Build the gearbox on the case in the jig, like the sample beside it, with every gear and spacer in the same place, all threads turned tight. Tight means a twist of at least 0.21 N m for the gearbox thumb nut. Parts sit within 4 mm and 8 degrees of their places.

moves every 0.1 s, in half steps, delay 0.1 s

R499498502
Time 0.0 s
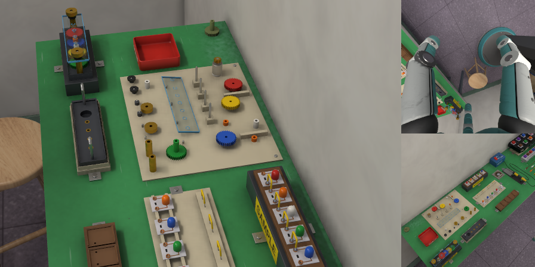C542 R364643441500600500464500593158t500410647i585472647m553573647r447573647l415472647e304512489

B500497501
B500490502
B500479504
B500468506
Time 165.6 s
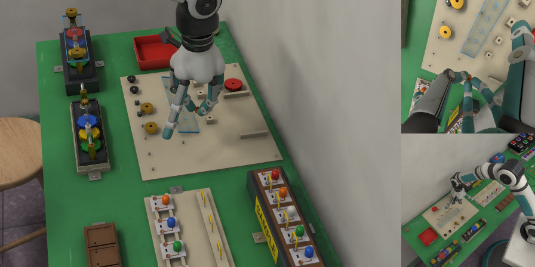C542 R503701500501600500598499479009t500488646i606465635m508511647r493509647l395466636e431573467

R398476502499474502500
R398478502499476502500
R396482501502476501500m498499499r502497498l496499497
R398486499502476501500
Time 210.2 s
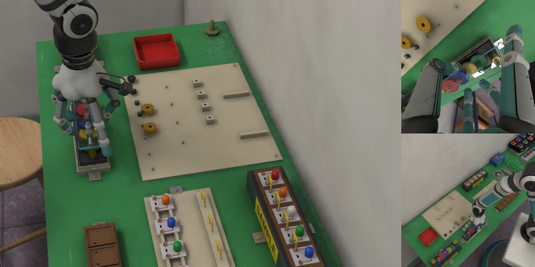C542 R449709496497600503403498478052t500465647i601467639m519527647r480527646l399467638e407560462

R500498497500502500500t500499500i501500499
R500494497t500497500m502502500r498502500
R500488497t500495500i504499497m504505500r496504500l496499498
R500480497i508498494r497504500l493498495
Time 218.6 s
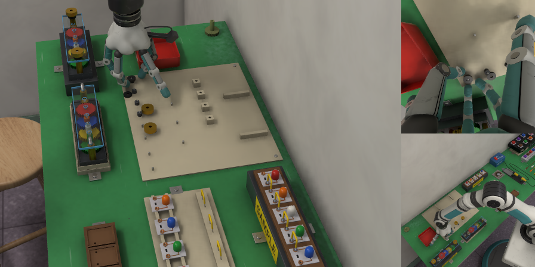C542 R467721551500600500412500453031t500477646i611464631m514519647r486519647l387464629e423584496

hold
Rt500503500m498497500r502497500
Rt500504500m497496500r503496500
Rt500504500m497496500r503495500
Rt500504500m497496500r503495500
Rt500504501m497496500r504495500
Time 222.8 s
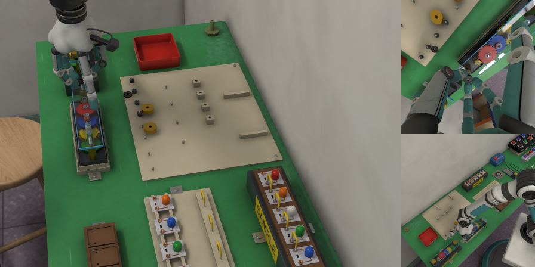C542 R444703523500600500400500492016t500484647i605466635m509513647r491513647l394466635e404562472

R500508497
R498508499
R498506499
R500504497
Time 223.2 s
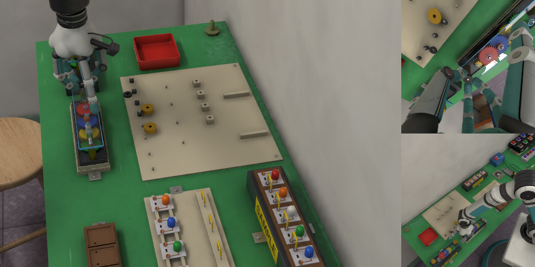C542 R444705523500600500400500492016t500484647i605466635m509513647r491513647l394466635e405563473

hold
hold
Rr501497499
Rt500502499m498499499r501498499
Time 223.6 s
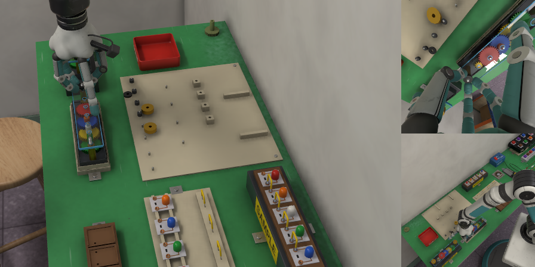C542 R444706523500600500400500492016t500484647i605466635m510513647r491513647l394466635e405563474

Rt500501500m499500500r500499500
R500498497502502501500t500499500m501500500r500501500
Rm501500500
R500496497500502500500t500499500m501501500r500501500
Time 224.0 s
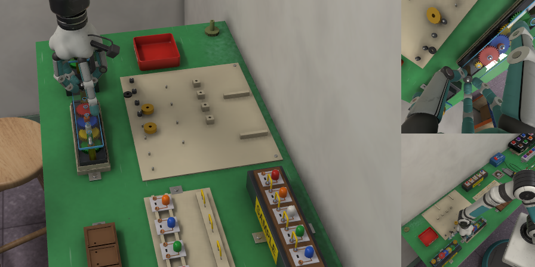C542 R444706523500600500400500493017t500483647i605466635m509513647r490513648l394466635e405563474

R498492499t500499500r499502500
R498488499t500497500m502503500r498503500
R500478497t500494500i502499498m504505500r496506500l498499498
R500468497i505499496m503504500r497504500l495498496
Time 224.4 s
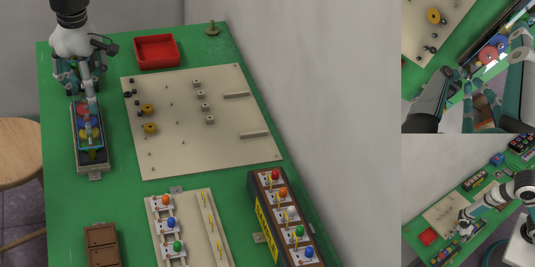C542 R444705523500600500400500494021t500481647i605466635m511514647r489515647l394466635e405562473

R500462497i506498495m502503500l495498495
R500464497l496499496
R500472497i503499497
R500484497l498499498
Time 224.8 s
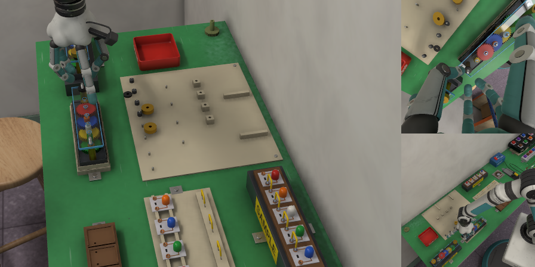C542 R444698523500600500400500494031t500476647i611464631m514518647r486519647l390464631e401560469

R500492497r500500499
hold
Rl499500500
Ri501500500
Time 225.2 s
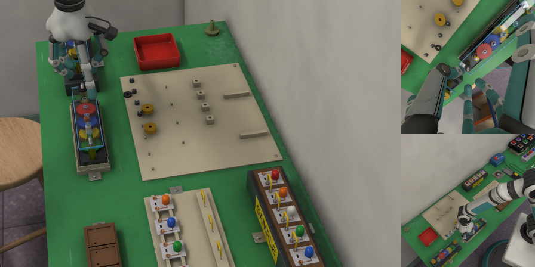C542 R444696523500600500400500494031t500476647i612464629m514519647r486518647l388463629e400559467

R498498499
Rt500491503m505508503r494508503
Rt500470506m518525506r482525507
Rt500453503m528539504r469543503
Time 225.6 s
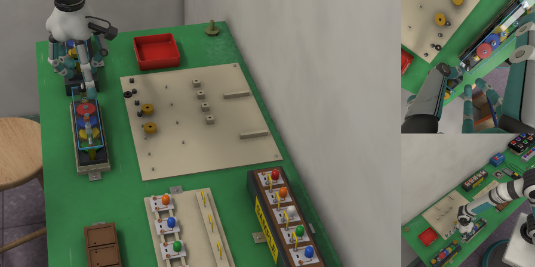C542 R443696523500600500400500494035t500474648i613463629m515520647r485520647l387463629e400559467

Rt500449497m531542497r470541498
Rt500465494m523532493r477531493
Rt500479495
Rm506508497
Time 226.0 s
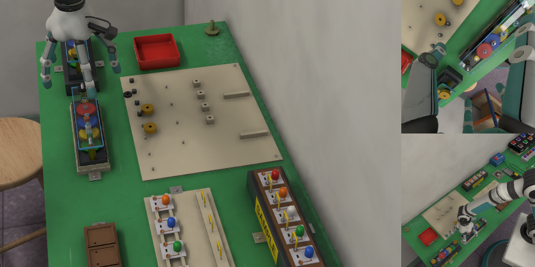C542 R443696523500600500400500494146t500418649i613463629m547565650r453565650l387463629e400559467

Rr498503499
hold
R500496497t500505500m498497500r502497500
R500490497t500508500m496494500r505494500
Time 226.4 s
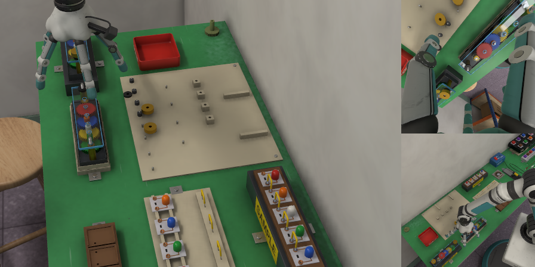C542 R443696523500600500400500494158t500409647i613463629m553573646r447573646l387463629e400559467

R503484500500502500500t500510500m494492500r506492500
R510476503500506500500t500510500m494492500r506492500
R520476511500512500500t500509500m494492500r506492500
R532482521500518500500t500507500m494492500r506492500
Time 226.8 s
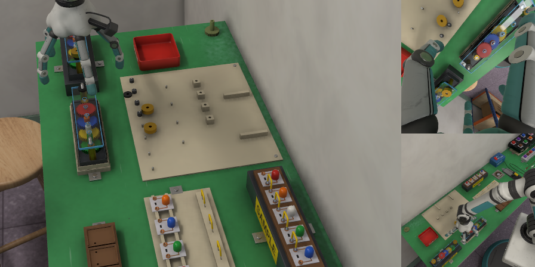C542 R444693524500600500400500496143t500420647i613463629m546564647r454564647l387463629e399559466

R543494527500524500500t500505500m493491500r506491500
R550506533500530500500t500505500m493491500r507491500
R554518536500534500500t500506500m493491500r507491500
R555534537501534498500t500508500m497496500r506492500
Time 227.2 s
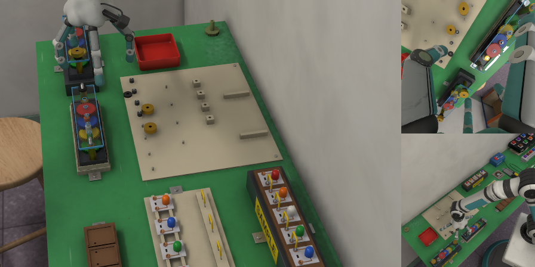C542 R453691530500600500401500513120t500429647i613463629m539553647r461553647l387463629e404562471

R552548534501530498500t500508500m497496500r503496500
R543560527501524498500t500508500m498496500r502497500
R529562518501518498500t500500499m500499500r500499500
R515558510501510498500i498500501m499498500r502497500l501500501
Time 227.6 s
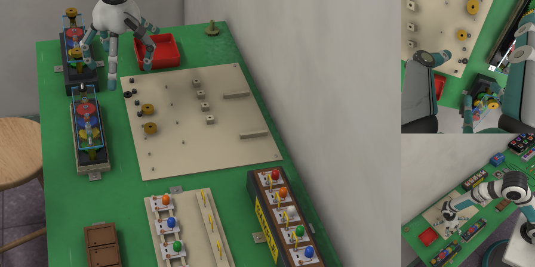C542 R464702538500600500406500535103t500439647i613463629m534547647r466546647l387463629e415570481

R506546502t500499500i499500500r501500500l500500499
R501534498t500504500i501500499
R500522497t500506500r500501500l499500499
R500512497t500505500
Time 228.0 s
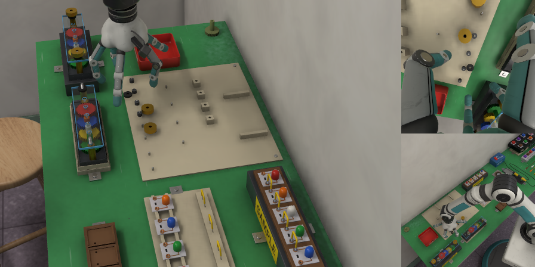C542 R466713539500600500408500539100t500438647i612464630m534546647r468545647l389464631e420576487

R500506497t500502500i498500502m498498500r501498500l498499498
R498502499502502501500t500501500i500500501m499500500r499500500l497499497
R498498499t500501500l497499497
R500496497500500500500m501501500
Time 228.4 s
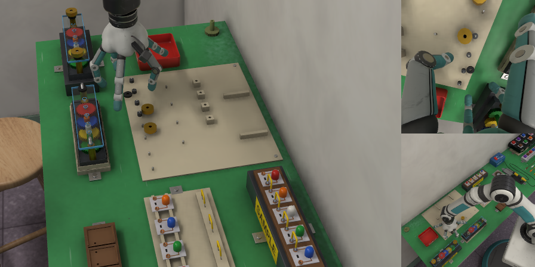C542 R466715540500600500408500540096t500443647i613463629m533545647r468545647l390464631e421577488

hold
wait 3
Rt500503500m498498500r502498500l498499498
Rt500506500m496495500r504495500
Rt500509500m494492500r506492500
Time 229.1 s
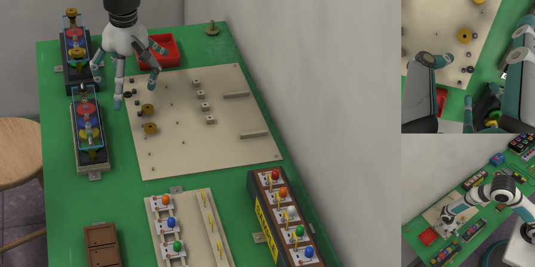C542 R466715540500600500408500540096t500444647i612464630m533546647r467545647l389464631e421577488

Rt500510499m494491499r506491499l499500499
Rt500511495m493491495r507491495
Rt500511491m493491491r507491491
Rt500511489m494491489r507491488
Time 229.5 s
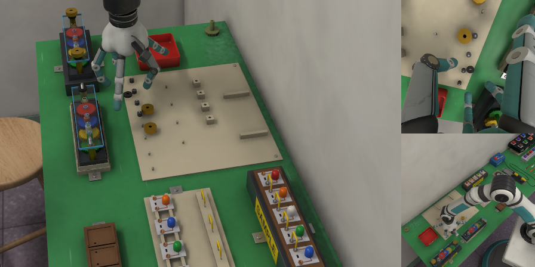C542 R466715540500600500408500540067t500459643i612464630m524534644r476534644l389464630e421577488

Rt500510491m494492491r506492491
Rt500510495m494492495r506492495
Rm494492498r505492498
Rm496494499r504495499
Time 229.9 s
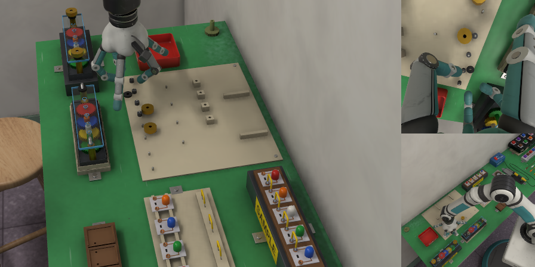C542 R466715540500600500408500540044t500470633i612464630m518525634r483524634l389464631e421577488

Rt500503499
Rt500493501m499498499r501499499
Rt500502500r500499500l498499498
R500500497
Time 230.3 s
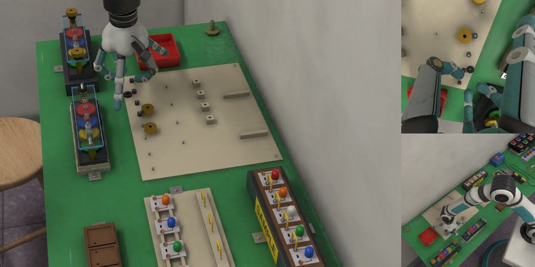C542 R466715540500600500408500540034t500473633i612464630m514519633r486519632l389464631e421577488

R500506497
R497512495
R495522491t500501500
R495530491
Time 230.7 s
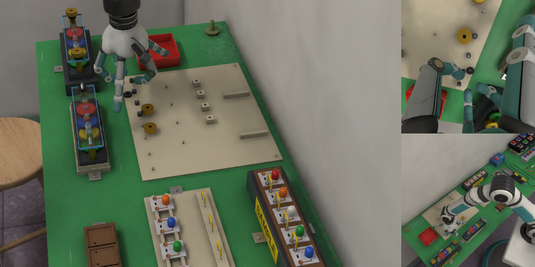C542 R466716539500600500408500540031t500476633i612464630m514519632r486519633l387463629e421577488

R496534492
R497532495
R498522496
R500510497
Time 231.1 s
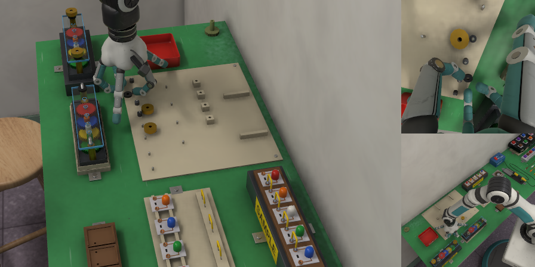C542 R466723538500600500408500540031t500477633i612464630m514519632r486519633l387463629e424581491

R500502497
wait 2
Rt500501500r501499500
Rt500505500m498497500r503497500
Rm497496500r503496500
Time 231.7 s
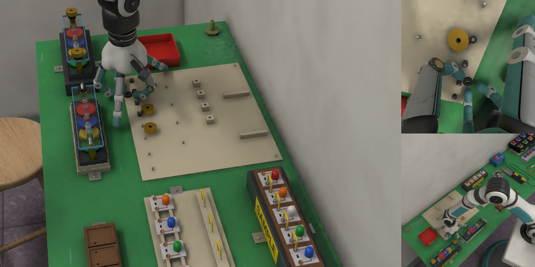C542 R465725538500600500408500540030t500477633i612464630m514519632r486519633l387463629e424581491

Rt500505500r503496500
Rt500505500m497496500r503496500
Rt500505500m497496500r503496500
Rt500505500m497496500r503496500
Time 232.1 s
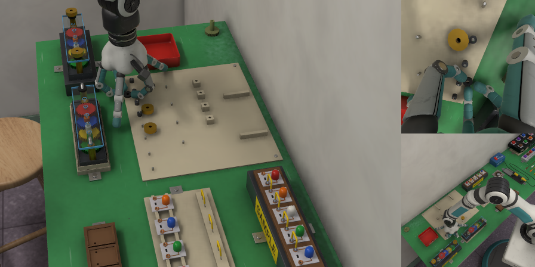C542 R465725538500600500408500540019t500483633i612464630m511515633r490514633l387463629e424581491

Rt500505500m497496500r503496500
Rt500501499m499499499r501499499
Rt500503497i499500501m498497497r502497497l502501502
Rt500504496i496501504m498497496r502497496l505502505
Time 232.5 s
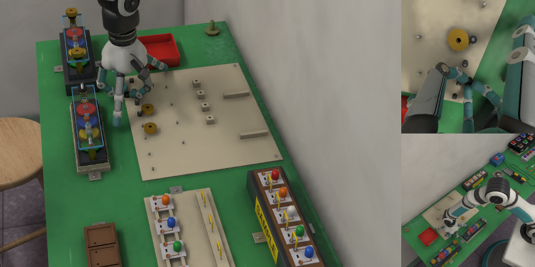C542 R465725538500600500408500540014t500486634i612464630m509512634r491512634l387463629e424581491

R500492497i494502505l507503506
R500484497i493502505l507502506
R498470496i494502505m498497498l506502505
R498458493i494502504l506502504
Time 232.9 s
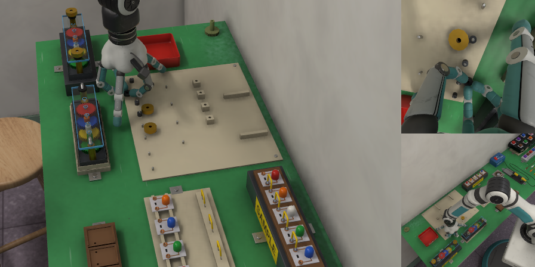C542 R466724538500600500408500540014t500486633i606466635m509512633r491512633l394466635e424581491

R495446478500498500500i494502504l503501502
R491440457500494500500
R484440433500492500500i496501502l504501502
R480444417500490500500t500504496i496501502
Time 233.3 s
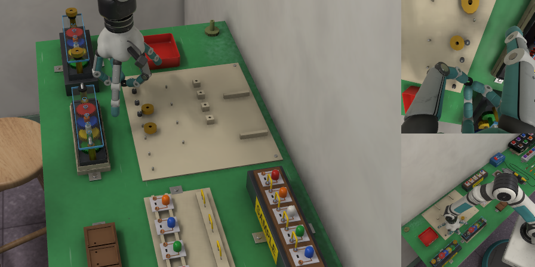C542 R464713533500600500407500538014t500486633i599468640m509512633r491512633l398467639e419573484

R477452407500488500500i496501502l505501503
R476458403500486500500i497501502l505501503
R477464401499486502500
R477468399499488502500
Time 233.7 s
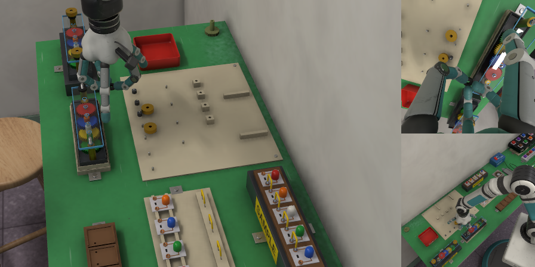C542 R460703514501600501405500530014t500486633i595469642m509513633r491512633l404468642e410563469

R477474401499488502500
R477480407498488499500
R480488420498488499500
R484494433497490500500
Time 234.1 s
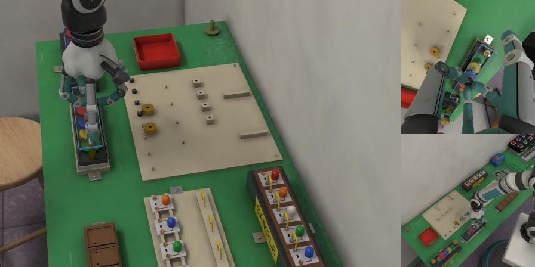C542 R455697494500600501402500521014t500486633i594469643m509513633r491512633l406469643e400557456

R489502453499494502500
R492508468
R497510482
R499508494498498499500
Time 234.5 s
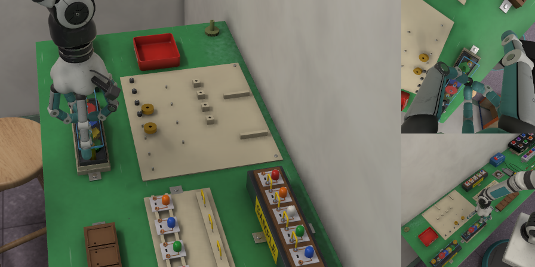C542 R452697483500600501401500516014t500486633i594469643m509513633r491512633l406469643e396556451

R500504497
hold
hold
hold
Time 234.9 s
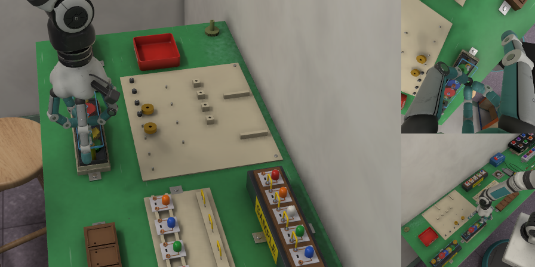C542 R452698482500600500401500515014t500486633i594469643m509513633r491512633l406469643e397556452

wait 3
R501504498
R504510495
R508518491
R509522489
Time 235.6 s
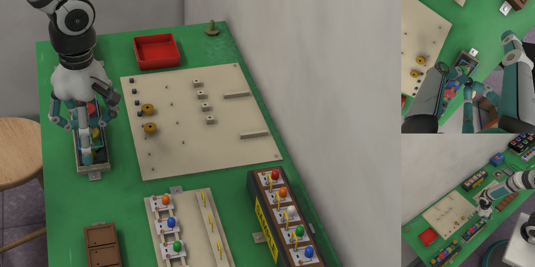C542 R453700481500600500401500515014t500486633i594469643m509513633r491512633l406469643e398556452

R506524492
R501522496
R500516497
R498512499
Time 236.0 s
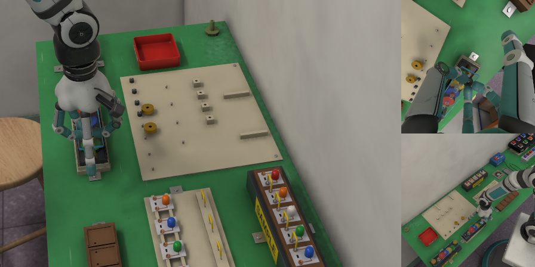C542 R454705480500600500401500515014t500486633i594469643m509513633r491512633l406469643e403558455

R498514499
R500516497
R500514497
R500510500
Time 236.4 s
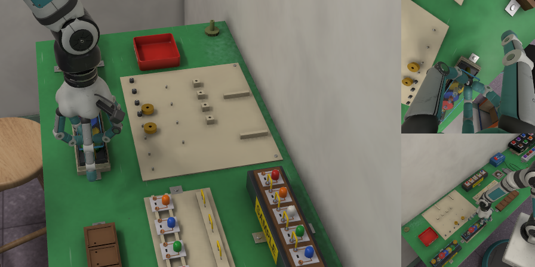C542 R454709480500600500401500515014t500486633i594469643m509513633r491512633l406469643e406559456

R500504500
hold
hold
R500500497500502500500t500503498m499497498r502498498
Rt500501499m500499499r501499499
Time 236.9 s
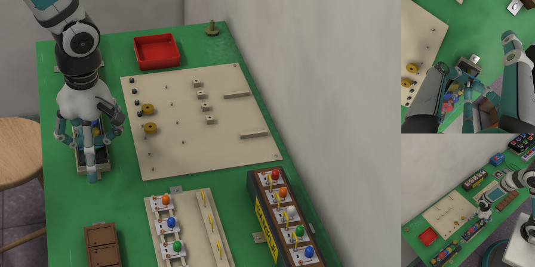C542 R454710480500600500401500515014t500486633i594469643m509513633r491512633l406469643e408559457

Rt500499500m500501500r500501500
R498496499500502500500r499501500
R498492499t500499500m501501500
R498486499t500496500i508497495m503503500r498503500l492498495
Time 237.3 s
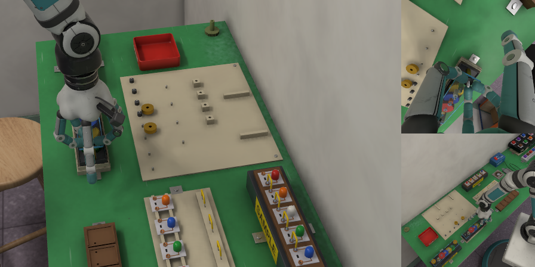C542 R454709480500600500401500517015t500485633i594469643m509513633r491513633l406469643e407559457

R500474497t500493500i513496491m504505500r496505500l487496492
R500466497t500493500i513496491m504505500r496505500l487496491
R500470497t500495500i511497491l489497492
R498480499i508498494r499502500l493498494
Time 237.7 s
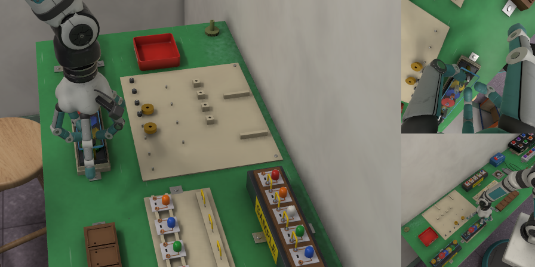C542 R454705480500600500401500517026t500479633i604466636m512517633r487517633l395466636e403558455

R500490500i505498496l495498495
Rl497499497
hold
R500498497
